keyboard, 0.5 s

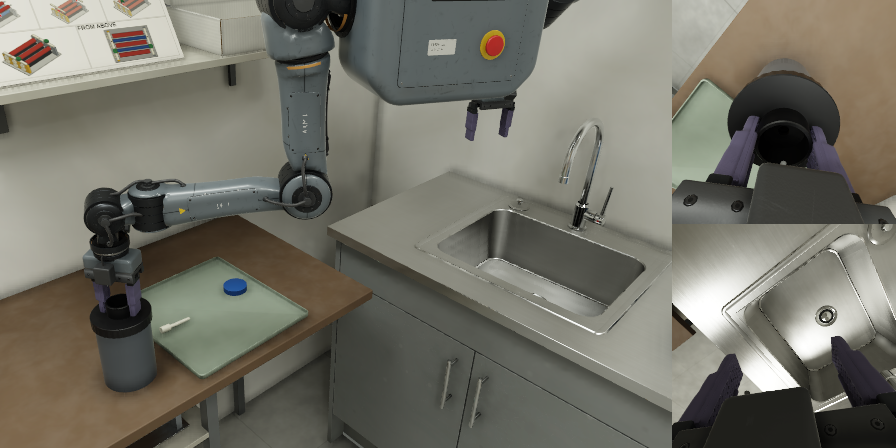R 418 518 1498, 0 100 0, 93 0 37, 94. L -396 711 956, 0 100 1, -99 0 15, 51. Base. Camera 888, 2 47 88, 100 -4 0

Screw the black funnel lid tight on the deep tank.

L> d2 f5 w1 e57 x12
